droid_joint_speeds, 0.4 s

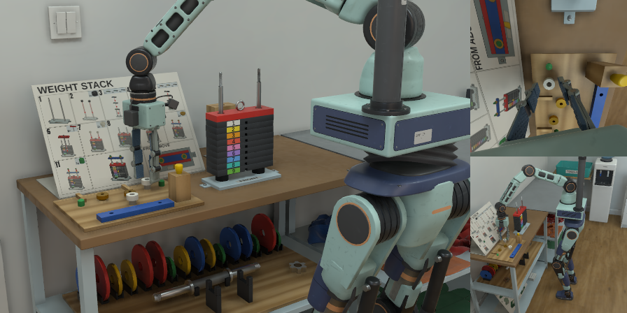R joints -26 61 18 79 -23 43 129, 493 358 44, 0 0 -100, -97 -24 0, 48. Torso joints 430. Base. Camera -852 1012 502, 79 -55 -27, -57 -82 0

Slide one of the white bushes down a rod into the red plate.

[0.00, 0.03, 0.00, -0.01, -0.01, -0.02, 0.00, 0.66, 0.000, 0.000, 0.000, 0.000]
